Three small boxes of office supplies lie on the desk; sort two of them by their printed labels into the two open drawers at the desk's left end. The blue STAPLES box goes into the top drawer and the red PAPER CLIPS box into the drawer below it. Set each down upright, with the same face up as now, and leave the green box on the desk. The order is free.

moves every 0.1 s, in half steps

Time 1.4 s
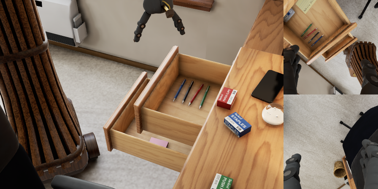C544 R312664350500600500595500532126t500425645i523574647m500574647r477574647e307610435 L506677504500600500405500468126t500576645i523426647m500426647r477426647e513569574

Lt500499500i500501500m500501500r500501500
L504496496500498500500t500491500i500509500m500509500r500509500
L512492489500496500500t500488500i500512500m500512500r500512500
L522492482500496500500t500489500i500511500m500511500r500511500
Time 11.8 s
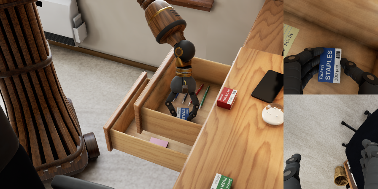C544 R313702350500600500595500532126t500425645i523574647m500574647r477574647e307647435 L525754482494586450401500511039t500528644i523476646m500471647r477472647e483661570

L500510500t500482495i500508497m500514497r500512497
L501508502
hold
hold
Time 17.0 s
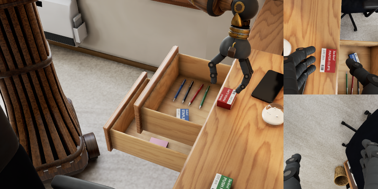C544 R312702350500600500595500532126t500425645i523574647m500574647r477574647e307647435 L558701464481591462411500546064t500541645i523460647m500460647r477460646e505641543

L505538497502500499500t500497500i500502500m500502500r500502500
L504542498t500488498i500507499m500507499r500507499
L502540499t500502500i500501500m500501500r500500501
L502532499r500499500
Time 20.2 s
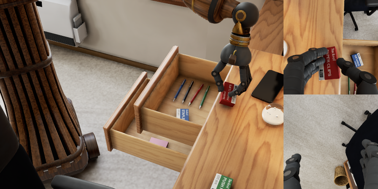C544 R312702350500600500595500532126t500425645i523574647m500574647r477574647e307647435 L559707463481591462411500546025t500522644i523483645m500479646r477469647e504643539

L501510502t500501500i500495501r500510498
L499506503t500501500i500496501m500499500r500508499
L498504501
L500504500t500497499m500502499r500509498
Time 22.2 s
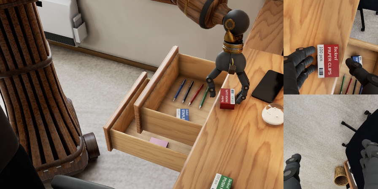C544 R312702350500600500595500532126t500425645i523574647m500574647r477574647e307647435 L558713464491594468403500525068t500542645i523459647m500456647r477459647e501647542

L499506503m500504500
L500504500
hold
hold
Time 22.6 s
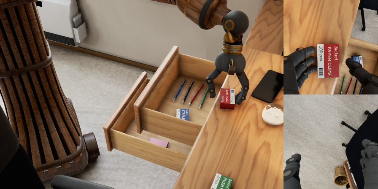C544 R312702350500600500595500532126t500425645i523574647m500574647r477574647e307647435 L558714464491594468403500525066t500542645i523459646m500458647r477459647e501647542

L502500495498492501500t500496500i500504500m500504500r500504500
L502500490498486501500t500488500i500512500m500512500r500512500
L502500490498488501500i500512500m500512500r500512500
L501500493500490500500t500488500i500512500m500512500r500512500
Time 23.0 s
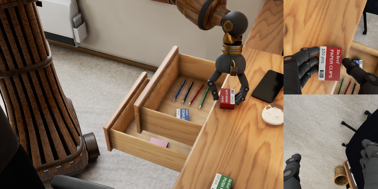C544 R312702350500600500595500532126t500425645i523574647m500574647r477574647e307647435 L559714463494594466402500517047t500533645i523469647m500469647r477469647e501648542

Lt500496499i500502500m500502500r500502500
Lt500488497i500506499m500506499r500506499
L500502500t500478492i500511497m500511497r500511497
Lt500471489i500516496m500515496r500516496
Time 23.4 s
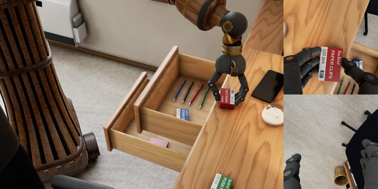C544 R312702350500600500595500532126t500425645i523574647m500574647r477574647e307647435 L559714462495594466401500516040t500529644i523472646m500471646r477471646e501648541

L500500500m500515496
L500498500i500517496m500516496r500517496
L500490500
L500478500
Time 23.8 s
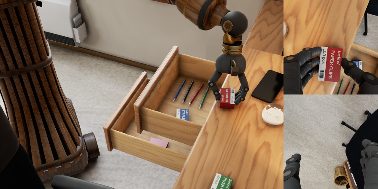C544 R312702350500600500595500532126t500425645i523574647m500574647r477574647e307647435 L559713462495594466401500516039t500528644i523472647m500472646r477471646e501648541

L500462500
L500454500
L501468502
L498488501
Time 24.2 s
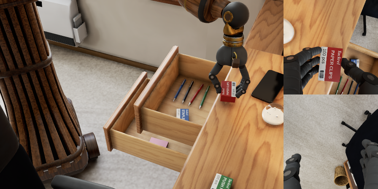C544 R312702350500600500595500532126t500425645i523574647m500574647r477574647e307647435 L559706462495594466401500516039t500528644i523472647m500472646r477471646e503645544

L500498500
hold
L498498501
L485494501501500502500
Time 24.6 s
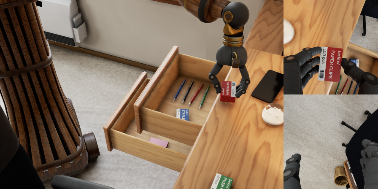C544 R312702350500600500595500532126t500425645i523574647m500574647r477574647e307647435 L558706462494594466401500516039t500528644i523472647m500472646r477471646e503645544

L470490504
L451494505502502499500
L434502506
L415512509501498502500
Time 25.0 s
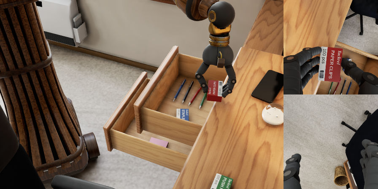C544 R312702350500600500595500532126t500425645i523574647m500574647r477574647e307647435 L546705463495594467401500516039t500528644i523472647m500472646r477471646e502645552

L404516510501496502500
L399520513502494499500
L399520517502492499500
L401520521501490502500
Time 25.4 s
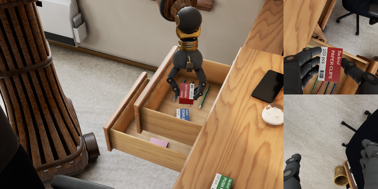C544 R312702350500600500595500532126t500425645i523574647m500574647r477574647e307647435 L524710466497595468401500510039t500528644i523472647m500472646r477471646e499646565

L402518523501488502500
L402518527501486502500
L402516532499484503500
L403510535499484503500
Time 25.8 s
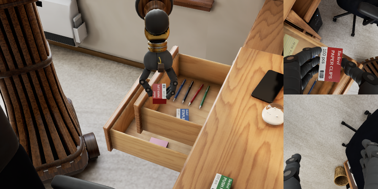C544 R312702350500600500595500532126t500425645i523574647m500574647r477574647e307647435 L502714472500595468400499499039t500528644i523472647m500472646r477471646e495647575

L403506540500486500500
L406506545500486500500
L408508548501484502500
L415516554500484500500
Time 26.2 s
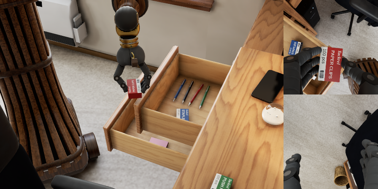C544 R312702350500600500595500532126t500425645i523574647m500574647r477574647e307647435 L481716482504595468401500487039t500528644i523472647m500472646r477471646e486651585

L422528559498484501500
L440548559498482501500
L459568556498482501500
L480584548498480501500
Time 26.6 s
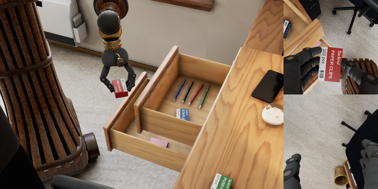C544 R312702350500600500595500532126t500425645i523574647m500574647r477574647e307647435 L470728495508594467404499473039t500528644i523472647m500472646r477471646e466657597

L496592540499478498500
L507596532499476498500
L512596528500476500500
L514592520500476500500
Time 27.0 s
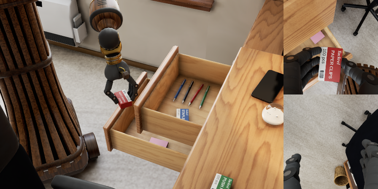C544 R312702350500600500595500532126t500425645i523574647m500574647r477574647e307647435 L472750502514594469410499456039t500528644i523472647m500472646r477471646e449663599

L516584514500476500500
L515570508500478500500
L513560503500480500500
L509548500502484499500
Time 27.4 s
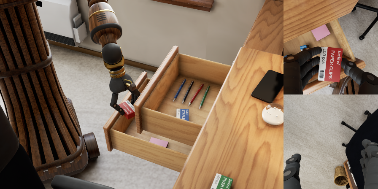C544 R312702350500600500595500532126t500425645i523574647m500574647r477574647e307647435 L475765503519594472418499442039t500528644i523472647m500472646r477471646e443669593

L506534499502488499500
L503518501500494500500
hold
hold
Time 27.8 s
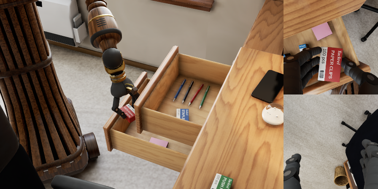C544 R312702350500600500595500532126t500425645i523574647m500574647r477574647e307647435 L475769503520594473421499439039t500528644i523472647m500472646r477471646e441671590

hold
hold
L506510499
L512524496501504497500
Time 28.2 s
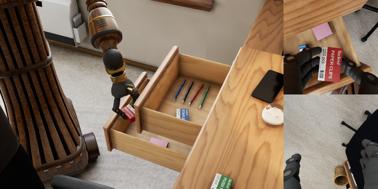C544 R312702350500600500595500532126t500425645i523574647m500574647r477574647e307647435 L476770503520594473420500440039t500528644i523472647m500472646r477471646e441671589

L513536495501508497500
L513544495500512500500
L510548497500518500500
L510550497500526500500
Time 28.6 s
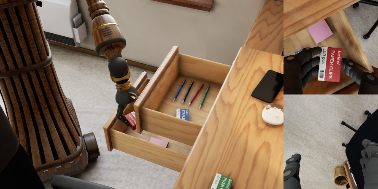C544 R312702350500600500595500532126t500425645i523574647m500574647r477574647e307647435 L479781502517594471414500450039t500528644i523472647m500472646r477471646e442674583

L508550498500532500500
L510546497500534500500
L513540495500534500500
L515536495500534500500
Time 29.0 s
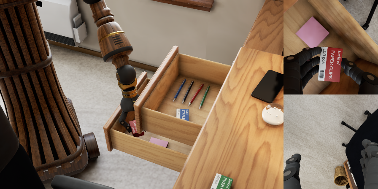C544 R312702350500600500595500532126t500425645i523574647m500574647r477574647e307647435 L481791501509594467404500473039t500528644i523472647m500472646r477471646e446677576

L512532496500534500500
L510528497500534500500
L507528496500528500500
L504526498500520500500
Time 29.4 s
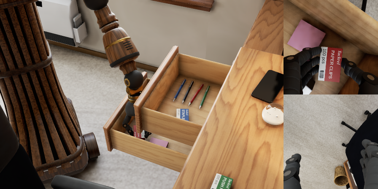C544 R312702350500600500595500532126t500425645i523574647m500574647r477574647e307647435 L483798500502594466400500496039t500528644i523472647m500472646r477471646e450678568

L500522500500512500500t500474491i500517495
L500518500500506500500
L501514502
L502510499
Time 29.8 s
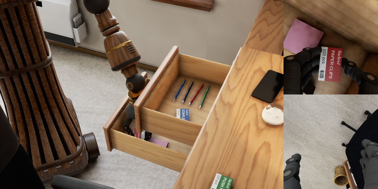C544 R312702350500600500595500532126t500425645i523574647m500574647r477574647e307647435 L483802500500594466400500500039t500529644i523472646m500472646r477472646e451679563

L500508500
L500504500
hold
L500500500
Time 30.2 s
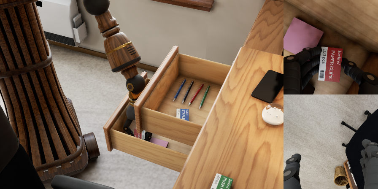C544 R312702350500600500595500532126t500425645i523574647m500574647r477574647e307647435 L483802500500594466400500500039t500529644i523472646m500472646r477472646e451680561

hold
hold
L500498500500502500500t500480494i500513496m500512497r500512497
Lt500493498i500504499m500504499r500504499
